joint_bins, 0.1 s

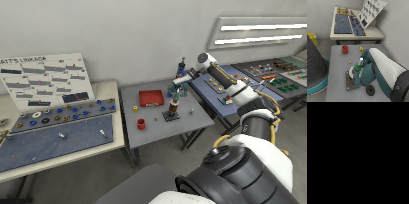R joints 18 76 94 117 -88 -28, 398 -420 209, -30 30 -91, 71 71 0, 23, tips 16 20 107, 17 74 108, 6 43 74, -10 40 66, -21 39 59. Torso joints 278. Base. Head -32 43. Camera 104 -50 636, 56 -39 -74, -53 -85 4

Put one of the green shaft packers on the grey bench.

128 128 128 128 128 128 61 128 128 128 128 128 128 128 128 128 128 128 128 128 128 128 128 128 128 128 128 128
